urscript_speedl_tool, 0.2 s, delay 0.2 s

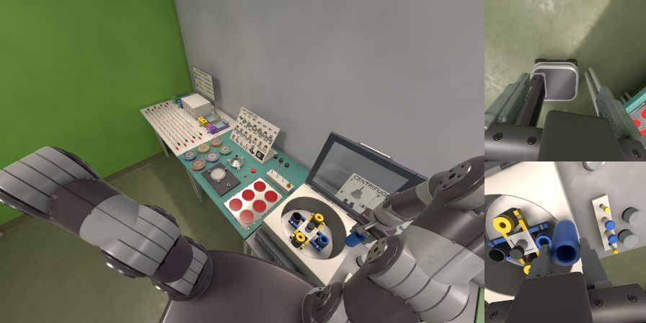R 452 646 217, 1 100 -1, 52 -1 -85, 39. L -425 661 202, -1 100 0, 43 0 90, 94. Base. Camera 1728, 0 73 68, 100 0 0

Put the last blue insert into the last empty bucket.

speedl(in_tool([-0.079, -0.233, 0.020, 0.00, 0.00, 0.00]), a=5) # right
rq_move(158) # right
speedl(in_tool([0.000, 0.000, 0.000, 0.00, 0.00, 0.00]), a=5) # left
rq_move(0) # left
set_base([0.000, 0.000, 0.00])
